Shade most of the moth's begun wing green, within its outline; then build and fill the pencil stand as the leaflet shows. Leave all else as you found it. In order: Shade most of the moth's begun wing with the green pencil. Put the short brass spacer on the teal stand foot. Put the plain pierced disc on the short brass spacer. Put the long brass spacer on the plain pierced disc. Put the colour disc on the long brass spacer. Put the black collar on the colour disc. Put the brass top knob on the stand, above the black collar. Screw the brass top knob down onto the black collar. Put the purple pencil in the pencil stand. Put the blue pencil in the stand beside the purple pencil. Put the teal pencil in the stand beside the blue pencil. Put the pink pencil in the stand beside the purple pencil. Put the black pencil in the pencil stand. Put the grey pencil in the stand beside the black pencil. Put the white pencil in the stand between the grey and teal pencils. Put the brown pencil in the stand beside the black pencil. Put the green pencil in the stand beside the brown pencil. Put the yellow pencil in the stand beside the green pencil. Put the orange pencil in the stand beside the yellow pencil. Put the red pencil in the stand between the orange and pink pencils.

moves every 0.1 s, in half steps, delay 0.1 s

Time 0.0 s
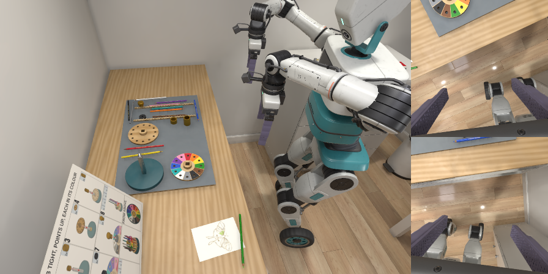C546 R554646498500600500513500599128e594591560 L554651409500600500513500599128e594575346

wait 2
L499498496500496500500
L496496487500492502500
L496494477502488502500
L495494469504482503500e526502480
L492492462504476503500e530500479
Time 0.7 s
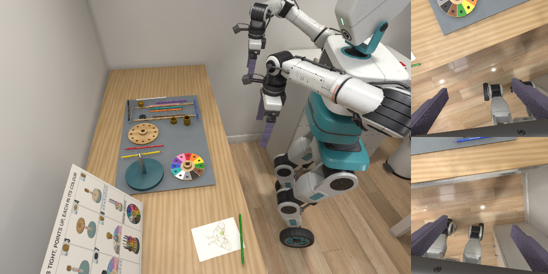C546 R554646498500600500513500599128e594591561 L554650406499600501506499600128e596575344

L493492458504472503500e533504475
L494492452506470503500e539510470
L497494447508466503500e544516467
L501496447508462501500e544522465
L505498448510462500500e545530463
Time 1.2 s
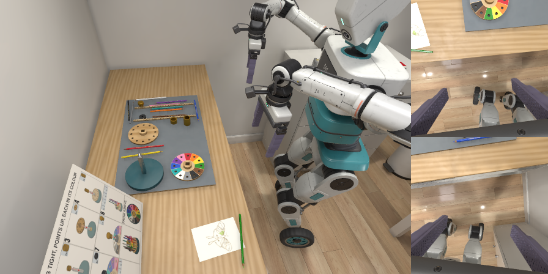C546 R554646498500600500513500599128e594591561 L552648393495600506477493597128e607578336

L506502452514460498500e547536463
L509508459517460497500e545542463
L511516467519460495500e540550466
L512520478521462493500e534558469
L512524490522466489500e527562472
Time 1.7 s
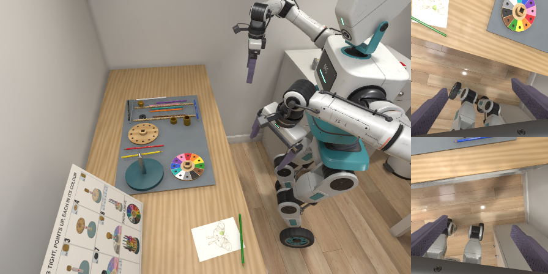C546 R554646498500600500513500599128e594591561 L555651382493598521442479579128e619589326

L512528502524468488500e518568477
L512530516525472486500e509572481
L511528532525478484500e496574487
L509528544523482484500e485574491
L507526556523486484500e472572499
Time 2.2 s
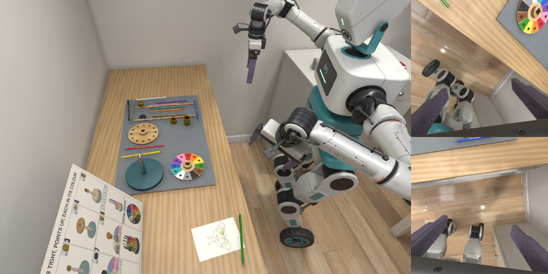C546 R554646498500600500513500599128e594591561 L557658386497590543421472554128e623609320

L509522566521492483500e463570506
L510518573517496483500e453562513
L509510579513500482500e442548519
L513506579509504483500e441544523
L516504578507506485500e441532527
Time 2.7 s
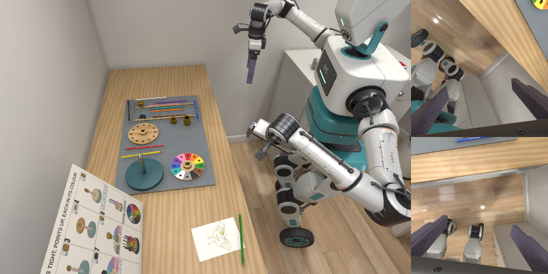C546 R554646498500600500513500599128e594591560 L560663404508583556414477546128e612627322

L518502574502508486500e441522529
L519500568500508490500e440514533
L520500562495508491500e442502533
L521500554493510493500e446494532
L521500546493510495500e452490531
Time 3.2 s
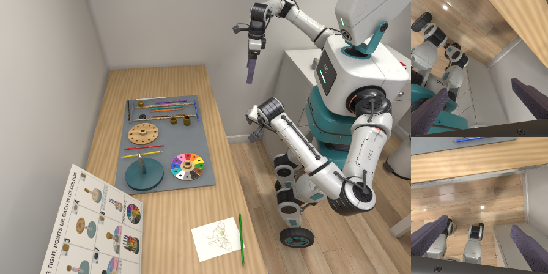C546 R554646498500600500513500599128e594591560 L565663425523581554416489553128e595632331

L520502540491508494500e457486529
L517502531490506496500e461484530
L514502525490506498500e467484525
L513502518490504498500e474486520
L510502514492504501500e479488519
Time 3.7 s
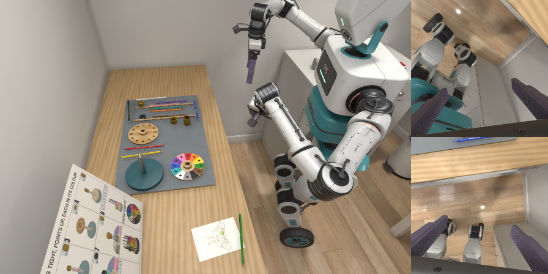C546 R554646498500600500513500599128e594591560 L570664434530585544420497559128e583629339

L508502512494504501500e483488515
L505500507e490492511
L502500502498500500500e495496505
Le498496502
hold
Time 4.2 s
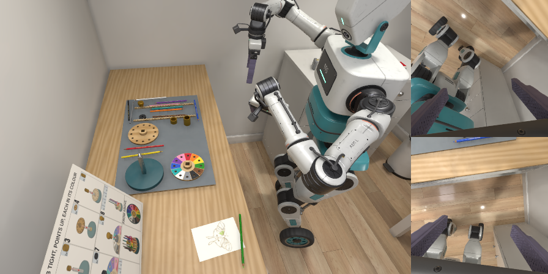C546 R554646498500600500513500599128e594591561 L572664436530587539421500561128e579626342

hold
hold
B500500502
B500500514
B500500529
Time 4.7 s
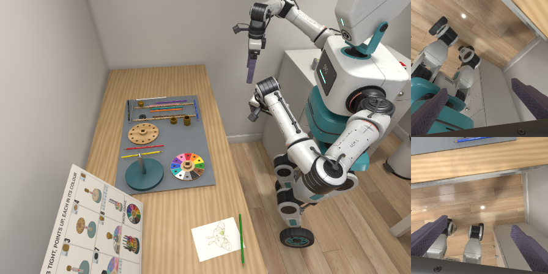C546 R554646497500600500513500599128e594591560 L572664435530587540420500560128e579626342

B500500538
B500500534
R500500500 L502500500 B500500519
L502500502 B502500508
B506500510
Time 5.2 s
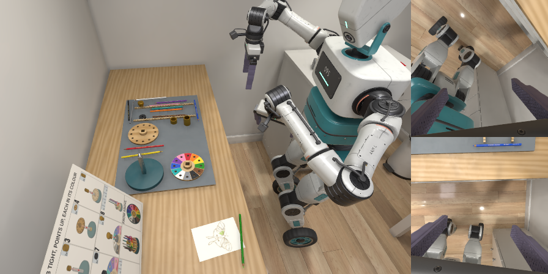C546 R550646486500600500502500600128e583591553 L574664426526587543414500552128e592626334

B511500521
B516500532
B521501541
B525501549
R498500498 B529502557
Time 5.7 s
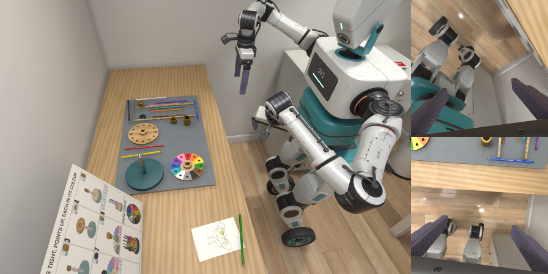C546 R539646475500600500491500600128e567591546 L570664418521587545409500542128e596626329

L500500498 B532502564
B534502569
B536502574
B538503577
R500500498 B540503578
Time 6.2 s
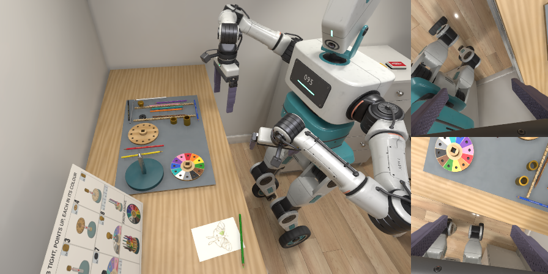C546 R519646442500600500466500594128e529591519 L563664395508587549401500517128e611626317

B540503579
B539503579
B538503577
B537502573
B535502568
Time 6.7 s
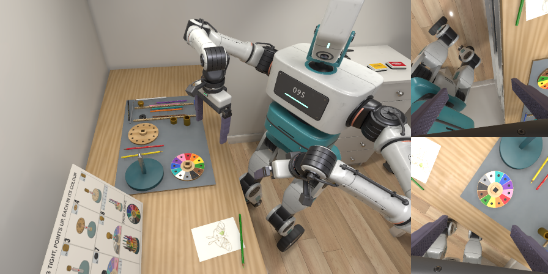C546 R508646399500600500440500580128e494591476 L564664368494587549401500487128e633626307

B531502563
B528502557
B524501549
B520501540
B516500532
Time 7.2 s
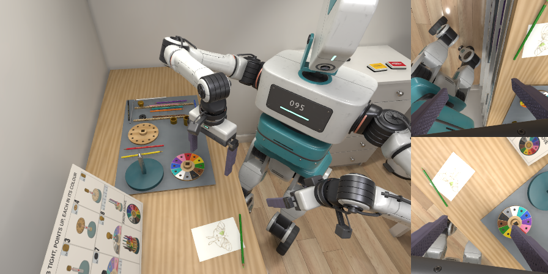C546 R507646367500600501424500565128e477591437 L569664348483587547406500466128e651626304

R500500502 B511500522
B506500512
R499500504 L498500502 B502500501
B500500488
B500500473
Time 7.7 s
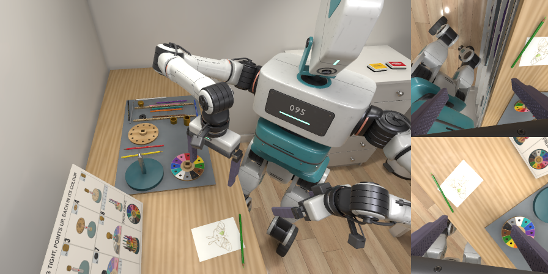C546 R508646359500600501421500561128e473591424 L570664344481587546408500461128e656626304

R498500502 B500500459
B500500448
L498500502 B500500438
B500500432
B500500429
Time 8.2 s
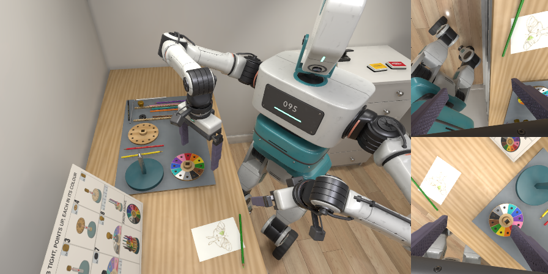C546 R498646375500600500431500573128e475591445 L557664349488587549403500477128e635626296

R500500502 B500500429
B500500431
B500500437
B500500447
R500500498 B500500459
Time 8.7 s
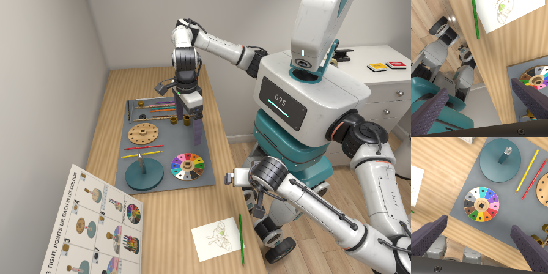C546 R488646405500600500455500589128e484591476 L537664363503587550400500505128e599626290

B500500472
B500500486
R501500496 L502500498
hold
hold
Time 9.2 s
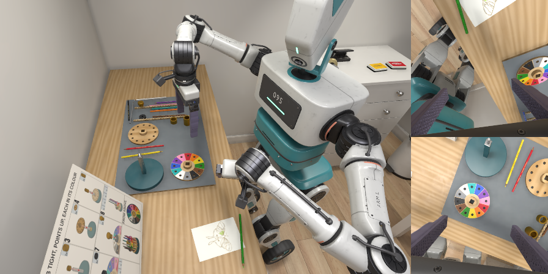C546 R487646412500600500461500592128e489591486 L533664367506587549401500512128e587626290

hold
R499504496500504500460 L503500492
R498508488498508502460 L510500479
R494514477495514503460 L517500460
R491520468495522505460 L524500443
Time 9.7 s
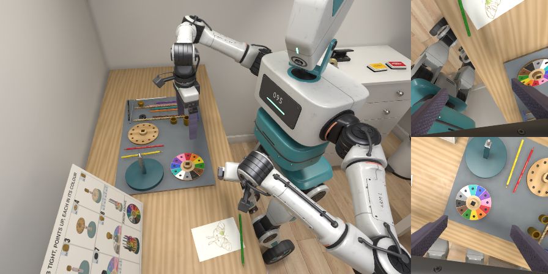C546 R486647410499600499465501594116e489591485 L535664364506587550401500512128e589626290

R488526460493530507460 L532500426
R487530453493534507460 L536500415
R488532451491534507460 L539500409
R488532449491534507471 L539500409
R488532449489534506500 L539500409
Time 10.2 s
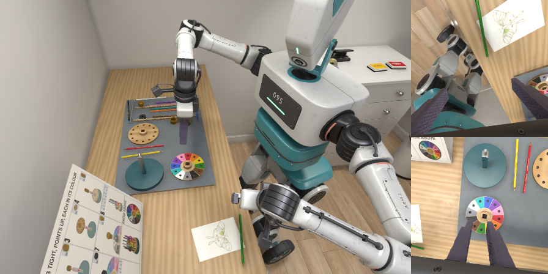C546 R484654399493600494490505599028e488593478 L543664345506587550401500512128e608624287

R490532448487534506500 L537502411
R494532448485532506500 L533500422
R497532447485532504500 L529500436
R497532445485532504500e502504466 L520500455
R499532443483532503500 L511502473
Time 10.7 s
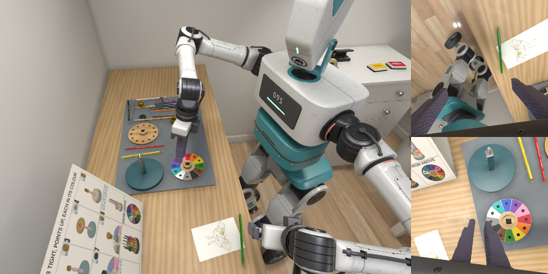C546 R481664383485598486525518595019e487596469 L553664321506586550401500512128e622622289

R503530444482532501500 L504502488
R505530444482532499500
R509530443480532499500 L500500500
R514530441480530499500
R516530442480528497500
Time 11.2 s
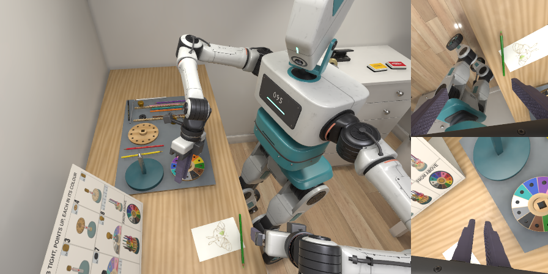C546 R483673367479595476552532579019e488599459 L554664319506587550401500512128e624621289

R518528442479528494500
R522528441477528492500
R528526440477528492500
R532526440475526490500
R534524439476524488500
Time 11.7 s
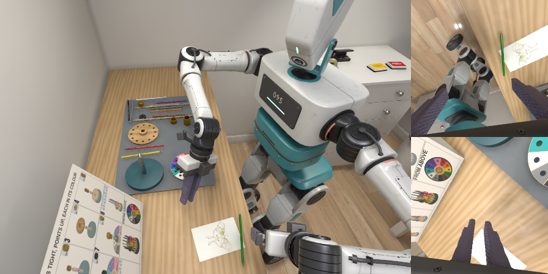C546 R489680351476590463573542555019e489605449 L554664319506587549401500512128e624621289

R538524441476524486500
R544522442476524484500e511526469
R548520443477522482500
R552520444477520482500
R557518447477518480500
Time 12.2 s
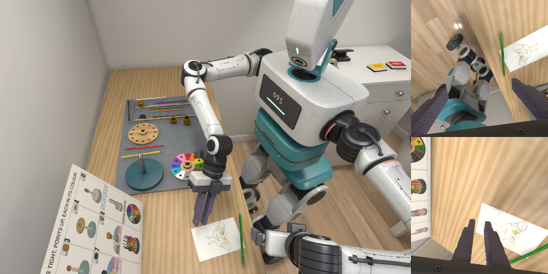C546 R501687335479584449588538527019e492614440 L554664319506587549401500512128e623621289

R561516447477518478500
R563514450478516476500
R569514453478516474500
R574512456480514472500
R576508458482512473500
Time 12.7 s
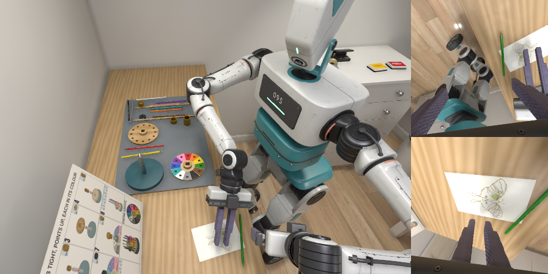C546 R518691321488576436598520506019e496626433 L554664319506587549401500512128e623621289

R569506463484510475500
R558506469485508479500
R540504478490506484500e513524492
R525502486493504491500e509512493
R511502494
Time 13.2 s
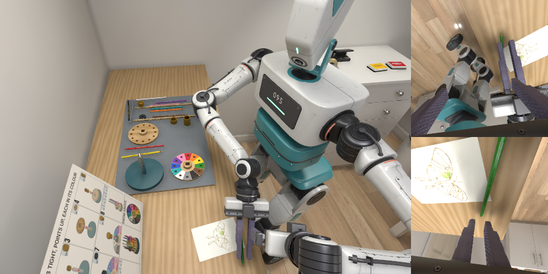C546 R534693313497569428600501496019e502637428 L554664319506587550401500512128e623621289

hold
hold
hold
R498504500
R496510499
R496520499
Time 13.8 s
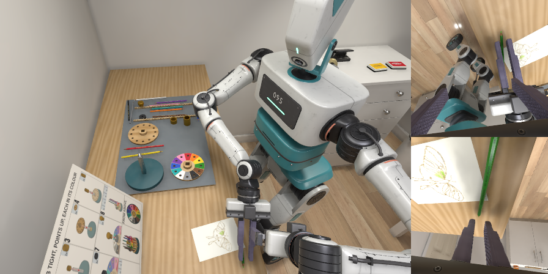C546 R534694312497568427600500496019e503638428 L554664319506587550401500512128e623621289

R496526499500500498500
R498522500
R498516500
R498510500
hold
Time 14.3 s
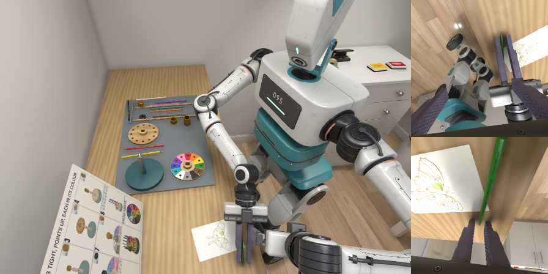C546 R534699312497568427600499496019e503641428 L554664319506587550401500512128e624621289

hold
R500502500500500500481
hold
hold
hold
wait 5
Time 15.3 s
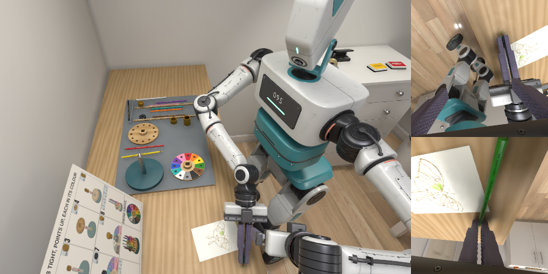C546 R534699312497568427600500496007e503641428 L554664319506587550401500512128e623621289

hold
R500494500
R500486500
R500476500501502496500
R497472504501504492500
R495476505503510484500
R493482507504514478500
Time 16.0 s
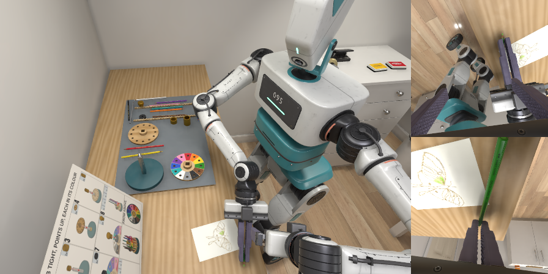C546 R534695312498569427600497494007e502639429 L554664319506587550401500512128e624621289

R492492509505516472500
R494498511505516470500
R492500511505518468500e491506515
R492500511505518468500
R492502511505518468500
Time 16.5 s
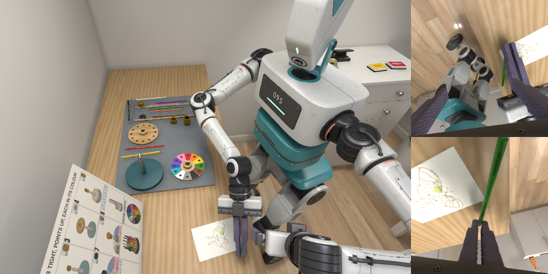C546 R532692315506571430594472479007e500641432 L554664319506587550401500512128e623621289

R492502511505520468500
R492500511507520471500
R492500511509518471500
R490502513509518471500
R492502513509520471500
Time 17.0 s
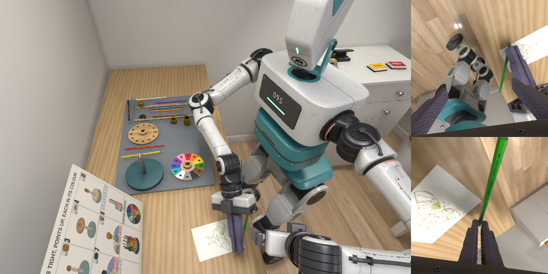C546 R530692318514573433576449461007e499644436 L554664319506587550401500512128e624621289

R494500511511520471500
R492500511513518472500
R490502511511518471500
R492502513511520471500
R492500513511520471500
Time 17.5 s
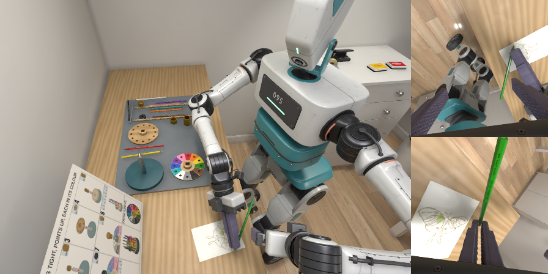C546 R527693321523574437551436443007e499647438 L554664319506587550401500512128e624621289

R492500511513520472500
R492500511513520472500
R492500511514520474500 L498500500500500500460
R492500513516518474500 L492506501500498500460
R494502511516518474500 L481518503500494500460
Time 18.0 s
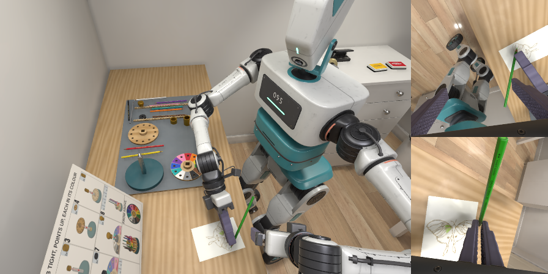C546 R525693324531574441520434428007e499649439 L554664319506587550401500512128e623621289

R492500511514520474500 L463534506500488500500
R492500513516520474500 L444548509500482500460
R490500513516520474500 L429560511500476500478
R492500511516520474500 L421568511500474500500e458520497
R492502511518518475500 L417572511500472502500e456520499
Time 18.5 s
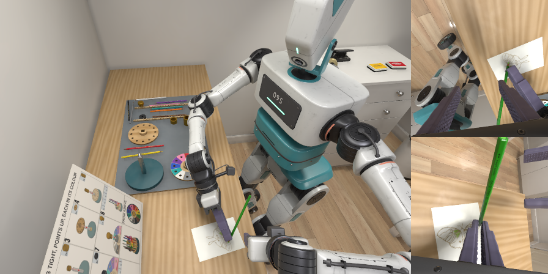C546 R523693328539574446490444417007e499649439 L542675321500587550400501499076e617625288

R492500511518518475500 L417572511500472502500
R492500513518520477500 L425564510500474502500
R492502513520520477500 L436554508498478502500
R492502513522518477500 L455538505498484502500
R492500511522518477500 L473524504500490502500
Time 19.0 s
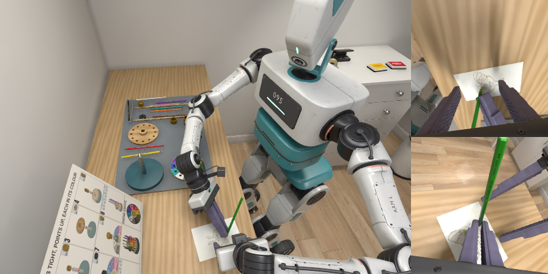C546 R521693331547573451463465414007e499649439 L521693324488587549403501475076e604632288

R492500511520520477500 L488510502
R492500513520520479500
R494502511517516481500
R494500509515514482500 L500500498
R497500506512510488500
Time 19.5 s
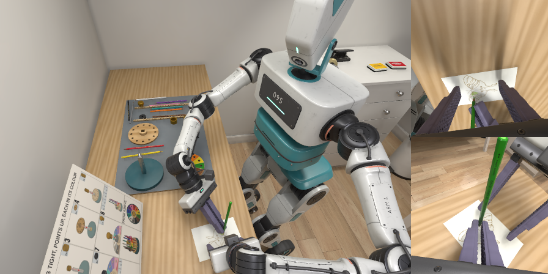C546 R518693334554572456444491418007e500648437 L518696324486586548404500471076e602633289

R497500504507506493500
hold
hold
R500504500 L500504500
R498508500 L500508500
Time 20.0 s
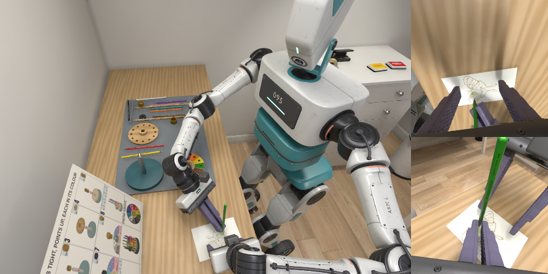C546 R518693335556571457439500421007e500647437 L518696324485586548404500471076e602633289

R500512502 L500514498500502500500
R500514502 L500518498
R498514500 L500520500498502500500
R500510500 L500516500
R500508500 L502516500
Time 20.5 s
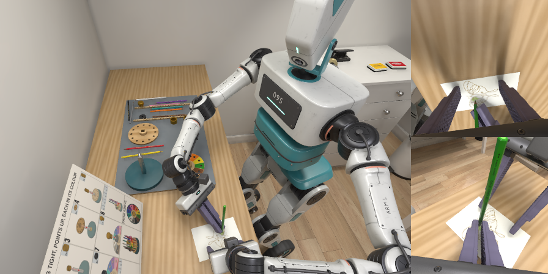C546 R518696336556571457439500420007e500649437 L518699324486587548404500472076e602635289

L502518500
hold
hold
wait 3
L500518500500500498500
hold
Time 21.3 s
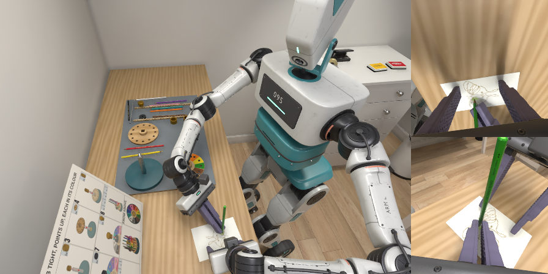C546 R518697336556571457439500420007e501649437 L518699324486587548404500472076e602635289

hold
R499504496
R501504494
R506504503
R510504512
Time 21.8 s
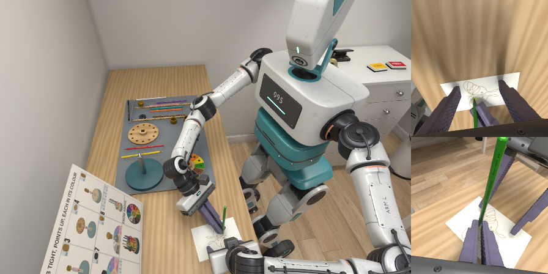C546 R518697335556571457439500420007e501649436 L518699324486586548404500472076e602635289

R508504512
R503504507
R496504497
R492504488
R490504486
